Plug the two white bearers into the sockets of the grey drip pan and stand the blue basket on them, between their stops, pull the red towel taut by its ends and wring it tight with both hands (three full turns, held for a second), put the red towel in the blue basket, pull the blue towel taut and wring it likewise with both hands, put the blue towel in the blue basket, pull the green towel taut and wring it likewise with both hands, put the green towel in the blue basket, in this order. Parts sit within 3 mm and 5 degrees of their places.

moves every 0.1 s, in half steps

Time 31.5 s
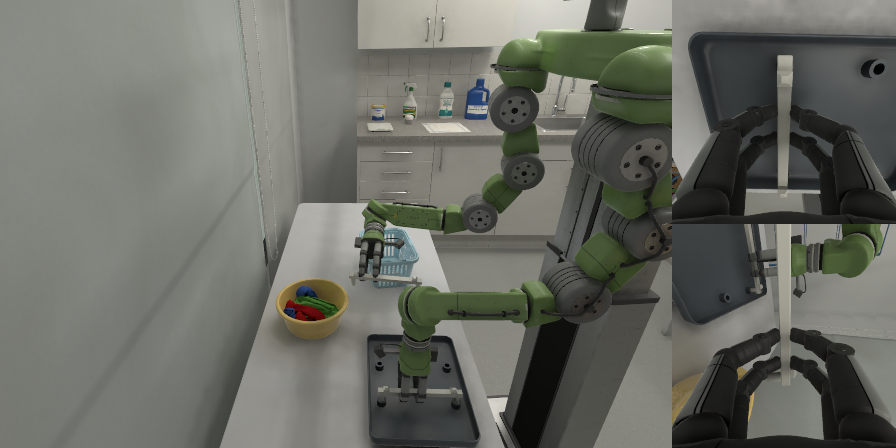C527 R521656473484530406495405470005t519491646i518512646m482511646r482491645e605629511 L541696410497600499505501600007t518511645i518488646m482489646r482511646e619625410

L502508500
L502512500
hold
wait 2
L502516498
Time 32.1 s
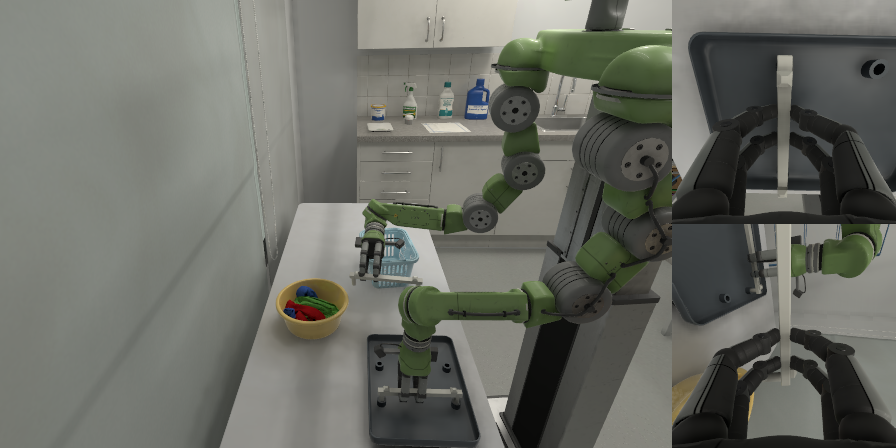C527 R521656473484530406495405470005t519491646i518512646m482511646r482491645e605629511 L541696410496600499505501600007t518511645i518488646m482488646r482511645e619625410

L502520498r500453464
Lr500453462
hold
hold
L502524498
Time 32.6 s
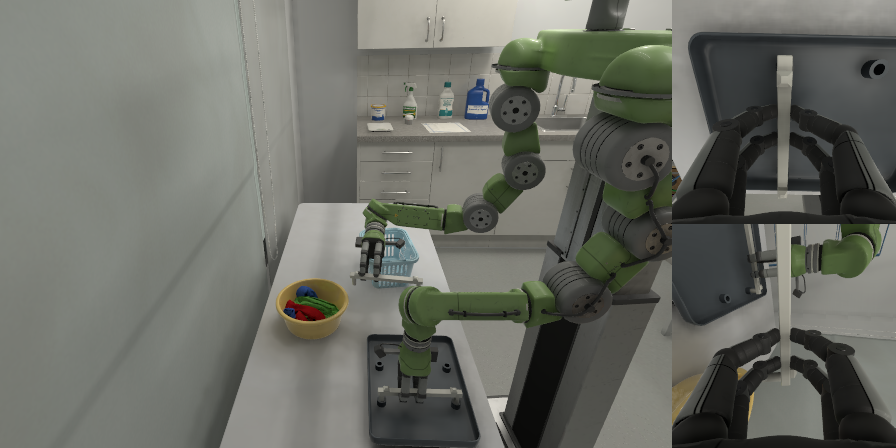C527 R521656473483530406495405470005t519491646i518512646m482511646r482491645e605629511 L541696410496600499505501600007t518511645i518488646m482488645r482511645e619625410

L502528498
hold
R496500497500500500500
hold
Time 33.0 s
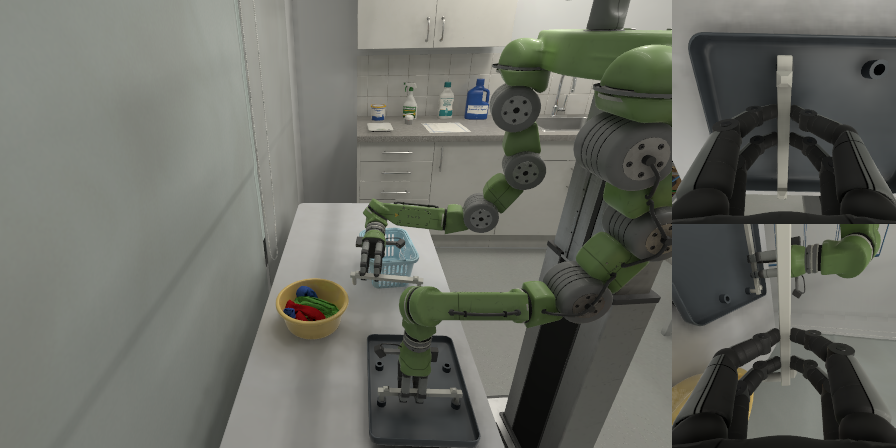C527 R521656473483530406495405470005t519491646i518512646m482511646r482491645e605629511 L541696410496600499505501600007t518511645i518488646m482488645r482511645e619625410

Rt500533478i500450456m500452460
L502528498
L502532498
R496502499 L502536498
hold
